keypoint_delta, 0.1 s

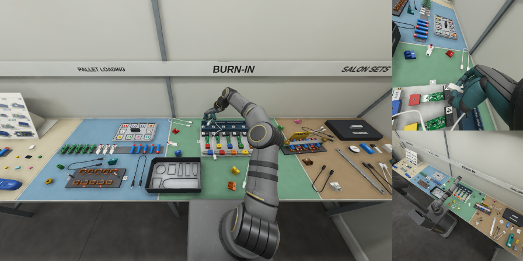R 80 567 563, 0 94 -35, -76 23 61, 3, tips 15 28 90, 15 49 92, 6 37 53. Base. Head 0 48. Camera 698, 0 74 67, 100 0 0

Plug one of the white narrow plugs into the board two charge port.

R495496491504513536508507528t501514492i503485490m500500500 B500500500
